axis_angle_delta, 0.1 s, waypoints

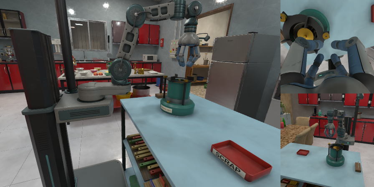R 571 -129 323, 0 0 -100, -91 -41 0, 35, tips 0 -27 157, 27 0 157, 0 27 157, -27 0 157. Base. Camera 72 -758 374, 33 90 -29, 94 -34 2

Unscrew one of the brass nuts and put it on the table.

position: 1.1 -0.1 -3.2; rotation: 0.00 0.00 -1.00 16.0; gripper: 3.7; thumb: 0.0 -0.1 0.0; index: 0.1 0.0 0.1; middle: 0.0 0.1 0.1; ring: -0.1 0.0 0.1
base: 0.0 0.0 0.1
